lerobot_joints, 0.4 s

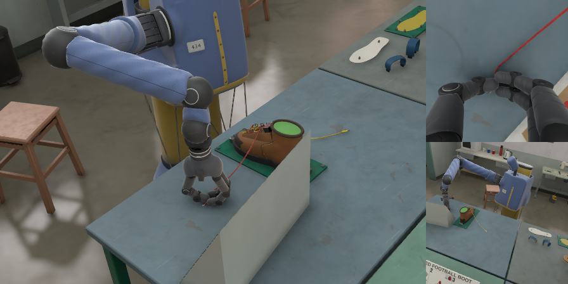R joints 123 43 -125 91 -76 25 80, 821 -379 802, -2 5 -100, 59 81 3, 0, tips 0 -8 158, 15 5 159, -15 8 159. Torso joints 406. Base. Camera 1942 -880 1911, -73 35 -59, 49 87 -9
{"j1.pos": 122.7, "j2.pos": 43.1, "j3.pos": -125.5, "j4.pos": 91.3, "j5.pos": -76.4, "j6.pos": 25.1, "j7.pos": 79.9, "grip.pos": 0, "thumb_x.pos": 0.0, "thumb_y.pos": -8.2, "thumb_z.pos": 157.9, "index_x.pos": 15.2, "index_y.pos": 4.6, "index_z.pos": 159.0, "middle_x.pos": -15.2, "middle_y.pos": 7.6, "middle_z.pos": 159.5, "t1.pos": 406.5, "forward.pos": 0.0, "left.pos": 0.0, "turn_left.pos": 0.0}

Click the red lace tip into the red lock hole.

{"j1.pos": 123.6, "j2.pos": 42.9, "j3.pos": -125.1, "j4.pos": 91.0, "j5.pos": -77.6, "j6.pos": 25.9, "j7.pos": 79.4, "grip.pos": 0, "thumb_x.pos": 0.0, "thumb_y.pos": -6.8, "thumb_z.pos": 157.3, "index_x.pos": 15.2, "index_y.pos": 4.8, "index_z.pos": 159.4, "middle_x.pos": -15.2, "middle_y.pos": 5.6, "middle_z.pos": 159.0, "t1.pos": 406.5, "forward.pos": 0.0, "left.pos": 0.0, "turn_left.pos": 0.0}
